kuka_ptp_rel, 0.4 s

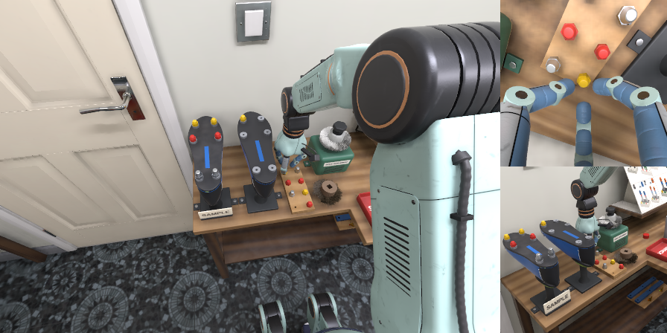R joints -1 26 97 -1 47 -89, 492 5 64, 0 -1 -100, -1 100 -1, 24, tips 0 -20 146, 17 10 147, -17 10 146. Torso joints 164. Base. Head -9 52. Camera 55 198 647, 61 -10 -79, -16 -99 0

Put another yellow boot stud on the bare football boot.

PTP_REL {A1 -0.01, A2 0.54, A3 0.22, A4 -0.01, A5 -0.76, A6 0.02}
GRIP(24.0)
